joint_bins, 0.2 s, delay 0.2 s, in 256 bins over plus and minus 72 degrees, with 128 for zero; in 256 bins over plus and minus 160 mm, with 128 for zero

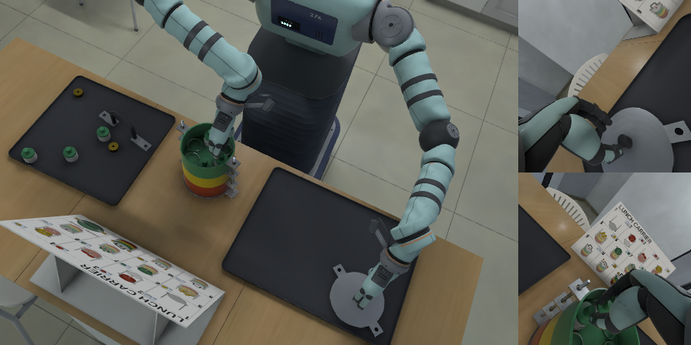R joints 123 46 -94 104 -138 89 -110, 580 -32 170, 4 -1 -100, 99 -10 4, 8, tips 12 25 104, 13 53 105, 6 38 53. L joints 68 58 -33 57 89 -70 14, 716 406 63, 0 0 -100, -98 17 0, 30, tips 13 -18 104, 20 -61 105, 5 -61 105. Torso joints 135. Base. Camera 1118 222 1125, -48 -13 -87, -40 91 8

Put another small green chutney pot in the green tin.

127 138 127 130 130 125 123 54 128 126 128 128 130 128 128 127 131 128 128 128 128 128 128 128 94 128 128 128 128 128 128 128 128 128 128 128 128 128
